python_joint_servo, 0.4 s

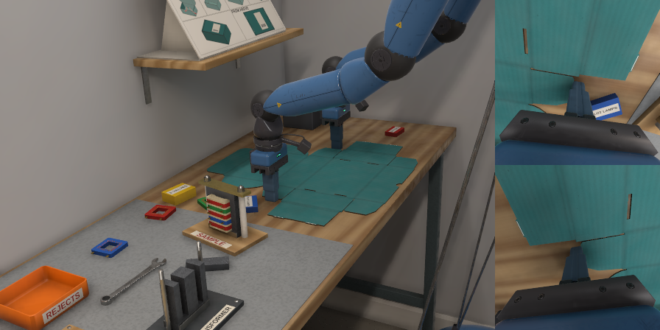R joints -3 19 54 -1 -73 3, 524 -196 12, 0 -1 -100, 0 100 -1, 0. L joints -3 19 54 0 -73 3, 524 196 12, 0 1 -100, 0 100 1, 0. Torso joints 831. Base. Camera -143 1323 595, 51 -78 -36, -85 -52 -7
right.servo_j([-0.048, 0.333, 0.935, -0.009, -1.270, 0.051])
right.gripper.move(0.000)
left.servo_j([-0.048, 0.333, 0.935, -0.009, -1.270, 0.053])
left.gripper.move(0.000)
torso.move(0.831)
base.move(0.000, 0.000, 0.000)

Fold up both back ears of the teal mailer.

right.servo_j([-0.053, 0.314, 0.995, -0.001, -1.311, 0.053])
left.servo_j([-0.051, 0.313, 0.999, 0.000, -1.313, 0.054])
